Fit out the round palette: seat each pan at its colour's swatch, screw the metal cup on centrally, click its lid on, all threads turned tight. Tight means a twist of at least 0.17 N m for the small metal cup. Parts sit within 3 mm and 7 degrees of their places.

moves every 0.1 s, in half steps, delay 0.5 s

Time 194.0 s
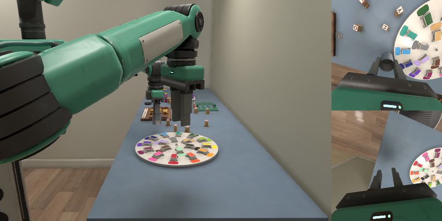C515 R508545384500600500453500588030e458516311 L491578508500600501526501403038e447517589

L532504433500436497500
L522510453500452497500
L514514472500468497500
L505516488498484499500
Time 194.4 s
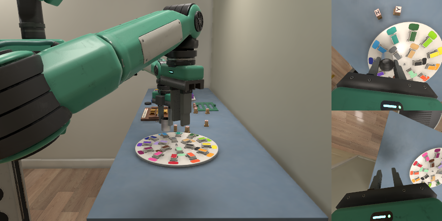C515 R508545384500600500453500588030e458515311 L501578486500600501580501441038e461517570

L500514497
L499510502
L499506502
hold
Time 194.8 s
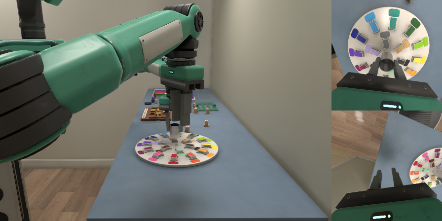C515 R508545384500600500453500588030e458515311 L509580470500600500599500488038e469519553

hold
hold
hold
hold
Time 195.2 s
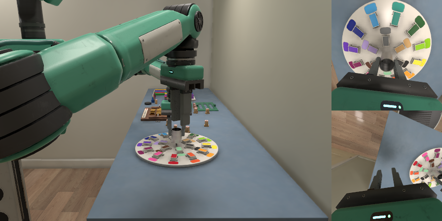C515 R508545384500600500453500588030e458515311 L510583469500600500600500493038e469521553

hold
L496502502
L494508500500498497500
L494510500
L496510502500500500500e501502496
L497508500e501502496
L497506500e501504496
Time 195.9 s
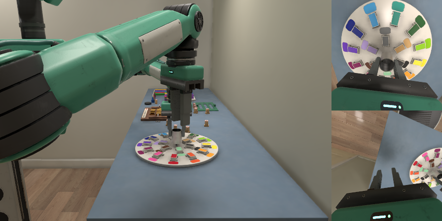C515 R508545384500600500453500588030e458515311 L510584469500600500600500493038e469521553

Le500504500
hold
hold
hold
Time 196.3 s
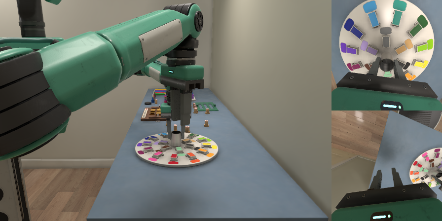C515 R508544384500600500453500588030e458515311 L510586469501600500600499493038e469522553

L497502500500544500500
L497502500500588500500e501498496
L496502502500604500500
L496502502500606500500
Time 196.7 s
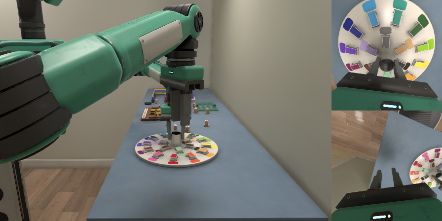C515 R508545384500600500453500588030e458515311 L510586469501600500600499493038e469522553

L496502502500604500500
L497502500500598500500e502496494
L497502500500574500500
L497502500500550500500
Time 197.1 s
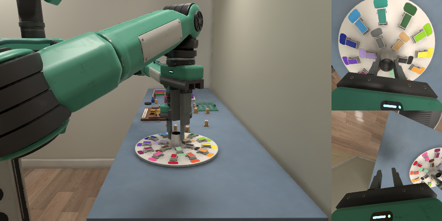C515 R508545384500600500453500588030e458515311 L509586469501600500583499444038e469521553

L497502500500538500500
L497502500500534500500
L497502500500534500500
L497502500500540500500
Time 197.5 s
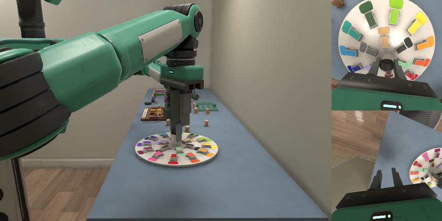C515 R508545384500600500453500588030e458515311 L509586469501600499527499404038e469521553

L497502500500564500500
L499502502501590498500e502494494
L499502502501602498500
L497502500501604498500
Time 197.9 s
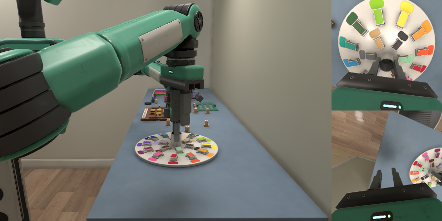C515 R508545384500600500453500588030e458515311 L509586469501600499500499400038e469521553

L497502500501604498500
L497502500501606498500e501500496
L497502500501606498500
L497502500501604498500e502494494
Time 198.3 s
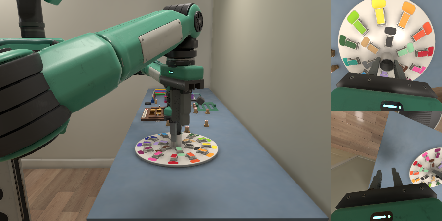C515 R508545384500600500453500588030e458515311 L509586469501600499442500419038e469521553

L497502500501604498500
L497502500501600498500
L497502500501574498500
L497502500501548498500
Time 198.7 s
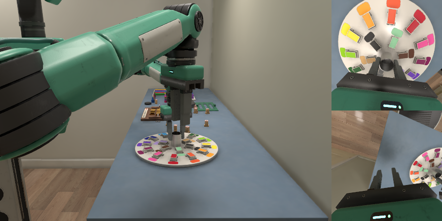C515 R508545384500600500453500588030e458514311 L510587469501600499401501486038e469521553

L497502500501538498500
L497502500501536498500e502494494
L497502500501534498500
L497502500501538498500
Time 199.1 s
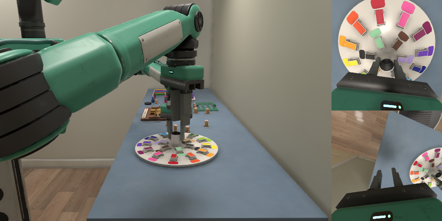C515 R508545384500600500453500588030e458515311 L510587469500600499412501548038e469521553

L497502500501564498500
L497502500501590498500e501500496
L497502500501602498500
L497502500500604500500
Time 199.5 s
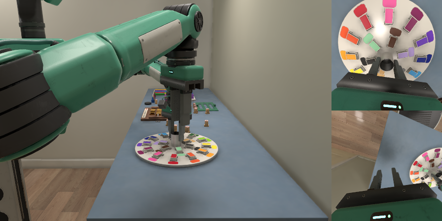C515 R508545384500600500453500588030e458515311 L510587469500600500430501572038e469520552

L497502500500604500500e500498500
L497502500498604499500
L497502500500604500500
L497502500500598500510e500500500
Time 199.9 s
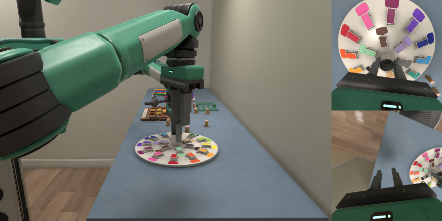C515 R508544384500600500453500588030e458515311 L510587469501600500478500598038e469520552

L496502502498560499500
L497500500500520500500
hold
hold
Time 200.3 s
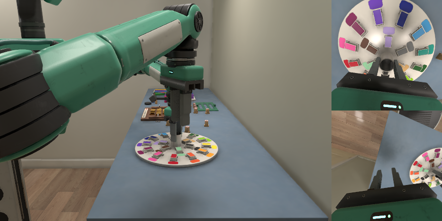C515 R508545384500600500453500588030e458515311 L510587469501600500555500584038e469520552

hold
L497498503498454499500
L499498502498408499500
L499498502500392500500e502500494
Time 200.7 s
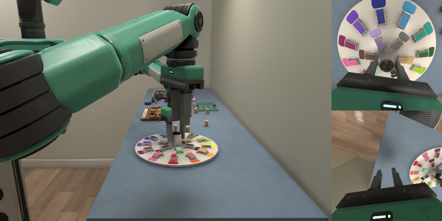C515 R508545384500600500453500588030e458515311 L510587468501600500581500558048e469520552

L497498500500392500500
L497498500500392500500
L496498502500392500500
L499498502500392500500e502496494
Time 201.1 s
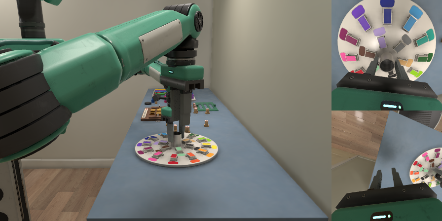C515 R508545384500600500453500588030e458515311 L510587469501600499557500582048e469521553

L499498502500392500500
L497498500500392500500
L497500500500394500500
L499498502501394498500e501500496
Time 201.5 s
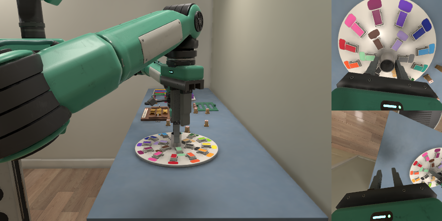C515 R508545384500600500453500588030e458515311 L509587469501600500477501597048e469521553

L499498502500392497500
L497498500498392499500e500500500
L496500502499392502500
L499498502500392500500
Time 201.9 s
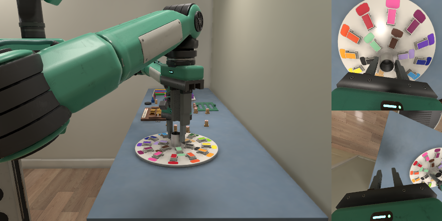C515 R508545384500600500453500588030e458515311 L510587468501600500418501558048e469521552

L499498502500392500500e500500500
L497498500498392499500
L497496500498392499500
L497496500500392500500
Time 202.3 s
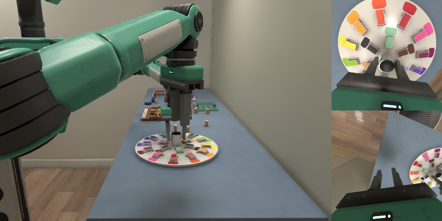C515 R508545384500600500453500588030e458515311 L510587469501600500402501479048e469521552

L497498503500392500500e501502496
L499498502498392499500
L497500500498394499500e500498500
L496500502499392502500
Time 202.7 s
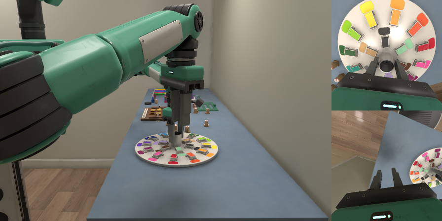C515 R508545384500600500453500588030e458515311 L510587468501600500459500409048e469522553

L497496500499392502500
L499498502498392499500
L497500500500392497500e501504496
L496498502500392500500
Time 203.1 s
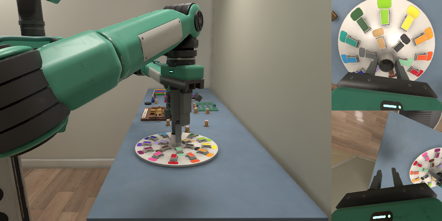C515 R508545384500600500453500588030e458515311 L510587469501600500539499408048e469522552

L497498500500400500500e501502496
L499500502500438500500
hold
hold
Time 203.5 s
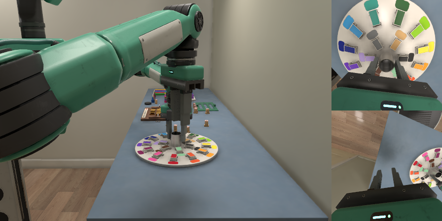C515 R508545384500600500453500588030e458515311 L510587469501600500590499457048e469523553

L497496500498500499488
hold
L499498502
hold
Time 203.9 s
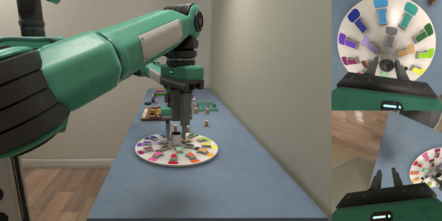C515 R508545384500600500453500588030e458514311 L510587469501600500599499515048e469523552

L497498503500500500496
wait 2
L499498502500546500500
L499498502500592500500e502496494
L499498502500606500500
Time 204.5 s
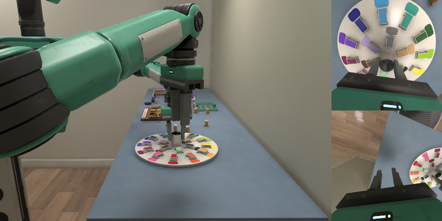C515 R508545384500600500453500588030e458514311 L510587469501600499599499515039e469523553

L499498502501604498500
L499498502501578498500e502498494
L499498502500550500500
L499498502501538498500
L499498502501536498500
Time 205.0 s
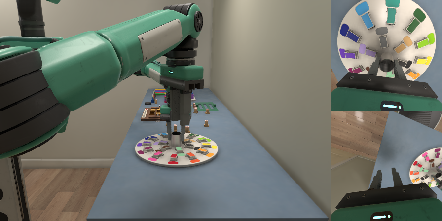C515 R508545384500600500453500588030e458514311 L510587468501600499592499461039e469523553

L499498502500536500500
L499498502501540498500e502492494
L499498502501566498500
L499498502500588500500
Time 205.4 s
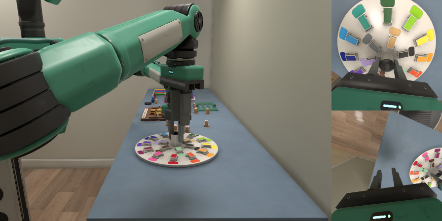C515 R508545384500600500453500588030e458515311 L509587469501600499567499426039e469523553

L499498502501574498500
L500498500501550498500
L500498500501538498500e502494494
L500498500501536498500
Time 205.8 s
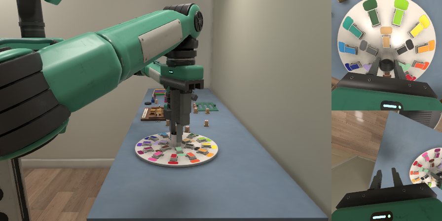C515 R508545384500600500453500588030e458515311 L509587469501600499540499408039e469522553

L500498500501536498500
L499498502501540498500
L499498502501566498500e501498496
L500498500501588498500
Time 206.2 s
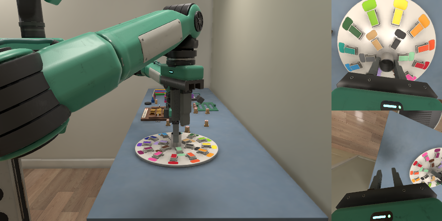C515 R508545384500600500453500588030e458515311 L509587469501600499487499401039e469522553

L500498500501574498500
L498498499501550498500
L498498499501538498500e502492494
L497498500501536498500
